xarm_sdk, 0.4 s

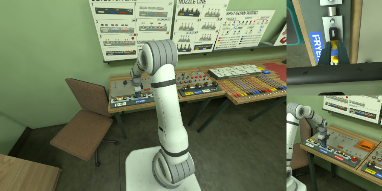R 578 101 36, 0 0 -100, 100 5 0, 13. Camera 3 138 627, 69 -11 -72, -15 -99 0
arm.set_servo_cartesian([577.7, 100.7, 36.3, 179.8, 0.0, 93.1])
arm.set_gripper_position(100)

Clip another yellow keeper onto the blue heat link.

arm.set_servo_cartesian([577.8, 100.7, 38.0, 179.7, 0.0, 93.1])
arm.set_gripper_position(0)
